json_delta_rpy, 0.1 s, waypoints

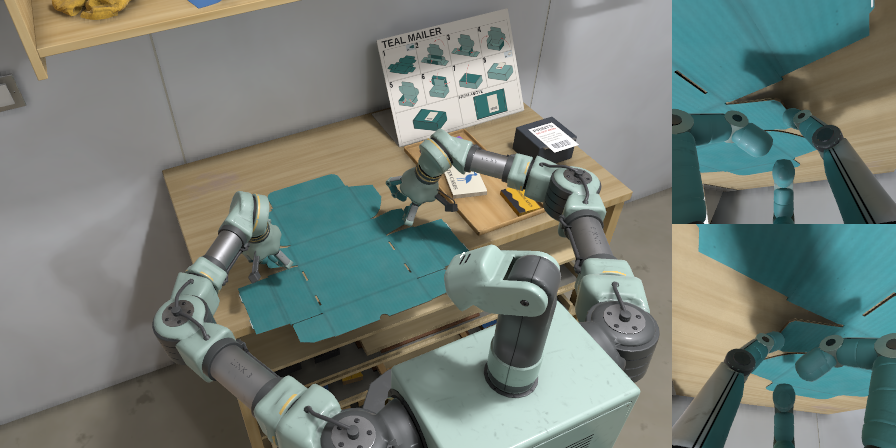R 677 -197 42, 35 16 -92, 0 99 17, 15, tips 0 -9 151, 17 10 108, -16 9 108. L 674 162 42, 35 -15 -92, -1 99 -17, 15, tips 0 7 151, 17 -10 109, -16 -10 108. Base. Camera -318 356 1061, 69 -26 -68, -39 -92 -5

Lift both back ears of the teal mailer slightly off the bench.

{"right": {"position": {"x": -0.7, "y": 14.2, "z": 14.8}, "rotation": {"roll": 0.2, "pitch": -0.4, "yaw": -0.6}, "grip": 0.00, "thumb": {"thumb_x": 0.0, "thumb_y": 8.6, "thumb_z": -4.0}, "index": {"index_x": -0.7, "index_y": 0.0, "index_z": 0.6}, "middle": {"middle_x": 0.6, "middle_y": -0.5, "middle_z": 0.5}}, "left": {"position": {"x": -1.3, "y": -14.2, "z": 14.9}, "rotation": {"roll": 0.0, "pitch": -0.5, "yaw": -0.6}, "grip": 0.00, "thumb": {"thumb_x": 0.0, "thumb_y": -7.8, "thumb_z": -3.8}, "index": {"index_x": 0.1, "index_y": 0.0, "index_z": -0.1}, "middle": {"middle_x": -0.1, "middle_y": -0.1, "middle_z": -0.1}}, "base": {"forward": -0.1, "left": -0.2, "turn_left": 0.0}}
